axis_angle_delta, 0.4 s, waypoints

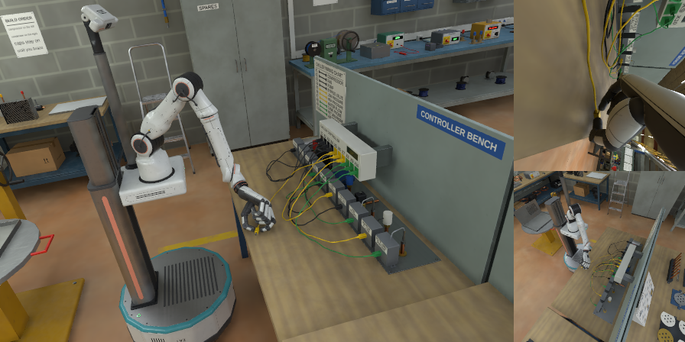R 444 -417 9, -32 -72 -61, 91 -40 1, 8, tips 25 45 154, 25 88 157, 9 61 105, -14 57 94, -30 56 84. Base. Camera 284 -1569 912, 14 87 -47, 97 -22 -11

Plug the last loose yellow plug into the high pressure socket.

position: 0.1 0.0 -0.4; gripper: 0.8; thumb: 0.0 0.1 0.0; index: 0.0 -0.2 0.0; middle: 0.0 0.0 0.0; ring: 0.0 0.0 0.0; little: 0.0 0.0 0.0
base: 0.0 0.0 0.0
